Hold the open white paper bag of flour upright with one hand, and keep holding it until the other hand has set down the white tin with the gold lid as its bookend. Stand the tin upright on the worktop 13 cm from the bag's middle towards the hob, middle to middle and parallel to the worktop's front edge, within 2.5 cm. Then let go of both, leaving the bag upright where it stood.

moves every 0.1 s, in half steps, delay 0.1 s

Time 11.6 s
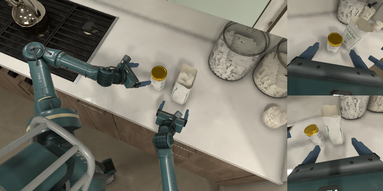C565 R531728344534547582593500462102e518723228 L495717381570558541550500414099e386682384

hold
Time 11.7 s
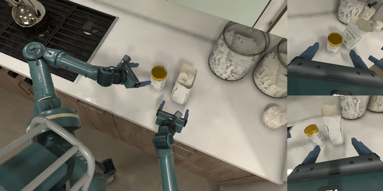C565 R531728344534547582593500462102e518723228 L495717381570558541550500414099e386682384

done
